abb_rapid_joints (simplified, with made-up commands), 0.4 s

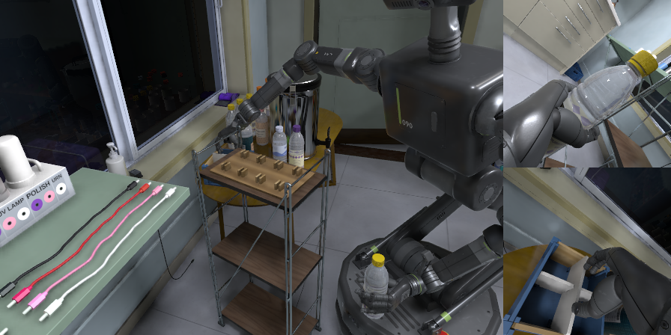R joints 58 87 -83 74 52 -24 71, 417 -706 562, 1 0 -100, 67 -74 1, 63, tips 15 8 125, 23 85 125, 6 86 125, -10 41 66, -22 39 59. L joints -11 1 -28 60 23 62 64, 291 48 434, 74 -67 -1, -67 -74 -3, 27, tips 16 -21 124, 24 -75 128, 4 -51 115, -12 -51 117, -28 -91 108. Torso joints 112. Base. Camera 820 601 1278, -31 -80 -51, -92 39 -6
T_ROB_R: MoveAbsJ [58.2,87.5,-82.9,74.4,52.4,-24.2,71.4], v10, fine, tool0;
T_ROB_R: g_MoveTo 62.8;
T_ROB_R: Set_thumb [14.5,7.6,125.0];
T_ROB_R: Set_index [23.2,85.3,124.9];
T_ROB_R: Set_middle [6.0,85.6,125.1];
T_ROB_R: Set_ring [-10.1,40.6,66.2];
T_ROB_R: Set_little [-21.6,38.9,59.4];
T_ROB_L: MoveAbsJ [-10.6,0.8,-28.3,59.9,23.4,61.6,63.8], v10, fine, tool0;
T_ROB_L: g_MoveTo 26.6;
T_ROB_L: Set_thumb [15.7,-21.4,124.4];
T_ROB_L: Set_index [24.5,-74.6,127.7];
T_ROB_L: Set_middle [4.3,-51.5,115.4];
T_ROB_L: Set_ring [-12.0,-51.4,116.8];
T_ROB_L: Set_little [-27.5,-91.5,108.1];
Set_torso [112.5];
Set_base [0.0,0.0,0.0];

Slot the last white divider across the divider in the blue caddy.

T_ROB_R: MoveAbsJ [57.6,86.6,-83.2,73.5,51.6,-23.4,72.6], v30, fine, tool0;
T_ROB_R: g_MoveTo 46.6;
T_ROB_R: Set_thumb [15.1,14.9,124.0];
T_ROB_R: Set_index [23.7,81.4,124.9];
T_ROB_R: Set_middle [5.9,81.8,124.6];
T_ROB_R: Set_ring [-10.1,40.6,63.7];
T_ROB_R: Set_little [-21.1,39.5,58.6];
T_ROB_L: MoveAbsJ [-11.0,0.9,-28.2,60.6,23.5,61.0,63.4], v10, fine, tool0;
T_ROB_L: g_MoveTo 12.0;
T_ROB_L: Set_thumb [16.8,-30.3,123.6];
T_ROB_L: Set_index [24.4,-72.5,127.7];
T_ROB_L: Set_middle [4.6,-48.7,113.1];
T_ROB_L: Set_ring [-11.9,-48.4,115.3];
T_ROB_L: Set_little [-27.5,-92.2,108.3];
Set_base [0.1,0.0,0.0];
